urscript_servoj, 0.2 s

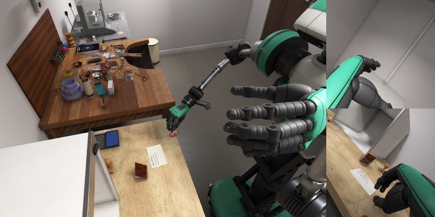R joints 4 67 -32 111 38 -8 18, 474 -231 82, 43 22 -87, 74 46 48, 13, tips 15 33 124, 24 60 125, 6 61 125, -10 40 66, -21 39 59. L joints 57 16 5 126 11 -87 77, 499 266 660, 86 -50 -11, -51 -80 -31, 96, tips 15 12 123, 21 -106 124, 4 -106 125, -13 -107 122, -28 -104 102. Torso joints 392. Camera 645 467 854, -13 -74 -66, -97 22 -5
servoj([0.0640, 1.1689, -0.5611, 1.9346, 0.6603, -0.1447, 0.3109]) # right
rq_move(222) # right
set_thumb([0.015, 0.033, 0.124]) # right
set_index([0.024, 0.060, 0.125]) # right
set_middle([0.006, 0.061, 0.125]) # right
set_ring([-0.010, 0.040, 0.066]) # right
set_little([-0.021, 0.039, 0.059]) # right
servoj([0.9968, 0.2848, 0.0935, 2.1949, 0.1934, -1.5128, 1.3396]) # left
rq_move(0) # left
set_thumb([0.015, 0.012, 0.123]) # left
set_index([0.021, -0.106, 0.124]) # left
set_middle([0.004, -0.106, 0.125]) # left
set_ring([-0.013, -0.107, 0.122]) # left
set_little([-0.028, -0.104, 0.102]) # left
set_torso([0.392])

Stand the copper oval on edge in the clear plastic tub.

servoj([-0.2947, 1.1256, -0.2601, 1.9649, 0.5386, -0.0443, 0.3576]) # right
servoj([0.9977, 0.2849, 0.0924, 2.1955, 0.1919, -1.5144, 1.3404]) # left
